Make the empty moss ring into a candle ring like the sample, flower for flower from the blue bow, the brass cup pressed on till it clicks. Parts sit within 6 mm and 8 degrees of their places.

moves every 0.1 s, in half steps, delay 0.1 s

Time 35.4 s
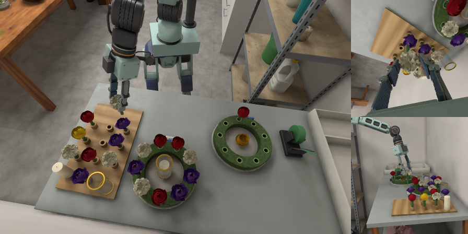C558 R459623339473594478563500422053e487533438

R591512508500490500500
R600516507500488500500e518496510
R604520508501486498500
R603520510501486498500
R606520510500486500500
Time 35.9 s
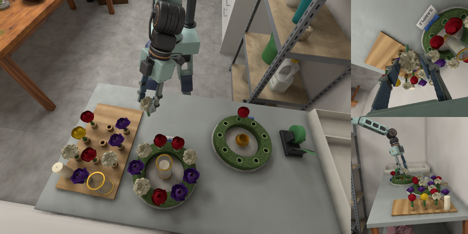C558 R485627341475594476571500430053e493531440

R604518508500486500500
R604520508501486498500
R604520508501486498500
R607520508498486499500
R607520508498486499500
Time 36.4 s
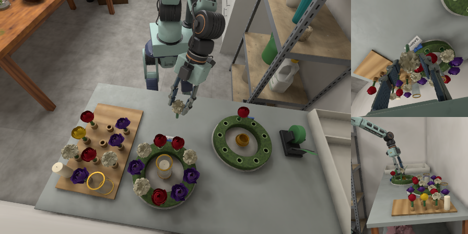C558 R514632344479594473580501440053e500532439

R603520510500486500500
R604520508501488498500
R607518508501488498500e531516474
R604518508500488500500e532520472
R606520510498490499500
